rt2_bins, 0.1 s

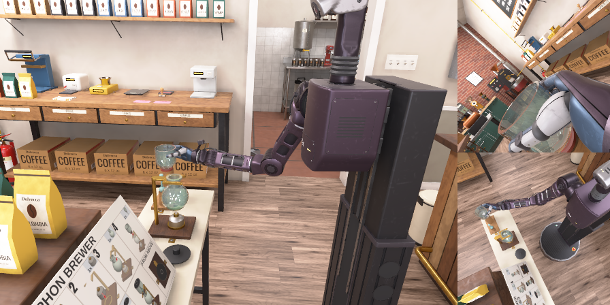R 580 -449 216, 96 26 0, 26 -96 0, 81, tips 13 -10 103, 17 88 105, 3 86 105, -11 86 102, -24 89 85. Base. Camera 371 795 706, -4 -93 -37, -100 4 2

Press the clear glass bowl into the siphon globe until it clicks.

0 128 128 128 128 128 128 37 128 128 128 128 128 128 128 128 128 128 129 128 128 128 128 128 128 128
